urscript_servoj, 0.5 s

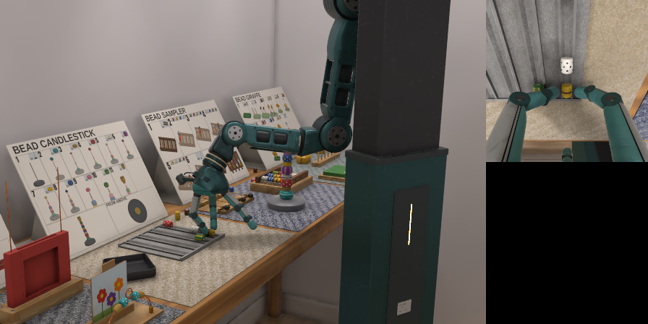R joints -69 -1 99 16 -64 158, 172 338 31, -6 -3 -100, -1 -100 3, 91, tips 0 -24 152, 20 12 153, -100 58 134. Torso joints 769. Base. Camera -1174 1095 560, 83 -52 -23, -53 -85 1
servoj([-1.2074, -0.0156, 1.7337, 0.2867, -1.1131, 2.7634])
rq_move(97)
set_thumb([0.000, -0.024, 0.152])
set_index([0.020, 0.012, 0.153])
set_middle([-0.100, 0.058, 0.134])
set_torso([0.769])
set_base([0.000, 0.000, 0.0000])

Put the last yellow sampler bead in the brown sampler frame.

servoj([-1.2067, -0.0145, 1.7100, 0.2957, -1.0942, 2.7461])
set_thumb([0.000, -0.023, 0.152])
set_middle([-0.100, 0.058, 0.133])
set_base([0.000, 0.000, 0.0001])
